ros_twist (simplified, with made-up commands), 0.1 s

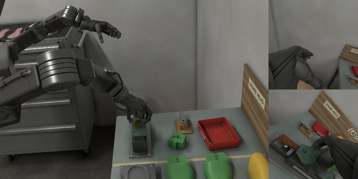R 518 -237 909, 0 0 -100, 93 -36 0, 44, tips 12 11 104, 20 68 105, 5 68 105, -9 34 53, -18 33 47. L 548 138 1110, 31 -70 -65, -93 -38 -3, 81, tips 13 10 103, 18 -89 104, 3 -89 105, -11 -90 102, -24 -88 86. Base. Camera 216 -1183 1558, 27 84 -47, 93 -34 -9

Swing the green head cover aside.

right_twist: {linear: {x: -0.009, y: -0.001, z: 0.026}, angular: {x: 0.31, y: -0.12, z: 0.00}}
right_gripper: {position: 0.029}
right_thumb: {thumb_x: 0.000, thumb_y: 0.000, thumb_z: 0.000}
right_index: {index_x: 0.000, index_y: 0.000, index_z: 0.000}
right_middle: {middle_x: 0.000, middle_y: 0.000, middle_z: 0.000}
right_ring: {ring_x: 0.000, ring_y: 0.000, ring_z: 0.000}
right_little: {little_x: -0.008, little_y: 0.006, little_z: -0.012}
left_twist: {linear: {x: 0.000, y: 0.000, z: 0.000}, angular: {x: 0.00, y: 0.00, z: 0.00}}
left_gripper: {position: 0.081}
left_thumb: {thumb_x: 0.000, thumb_y: 0.000, thumb_z: 0.000}
left_index: {index_x: 0.000, index_y: 0.000, index_z: 0.000}
left_middle: {middle_x: 0.000, middle_y: 0.000, middle_z: 0.000}
left_ring: {ring_x: 0.000, ring_y: 0.000, ring_z: 0.000}
left_little: {little_x: 0.000, little_y: 0.000, little_z: 0.000}
cmd_vel: {linear: {x: 0.000, y: 0.000}, angular: {z: 0.00}}
